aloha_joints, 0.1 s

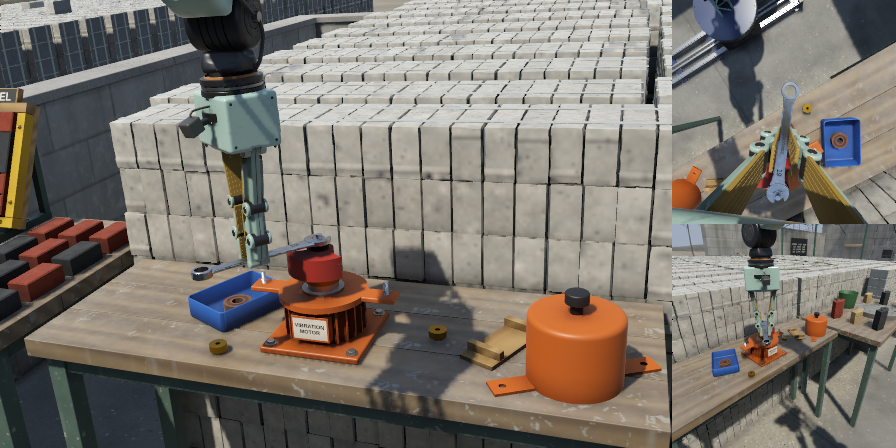R joints -1 47 83 -1 51 40, 920 9 989, -2 -2 -100, 62 79 -2, 18. Torso joints 149. Camera -12 -505 1402, 87 35 -34, 35 -93 -7
[-0.016, 0.813, 1.445, -0.020, 0.898, 0.695, 0.10, 0.149]

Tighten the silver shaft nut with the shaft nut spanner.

[-0.024, 0.824, 1.420, 0.008, 0.894, 0.851, 0.00, 0.149]
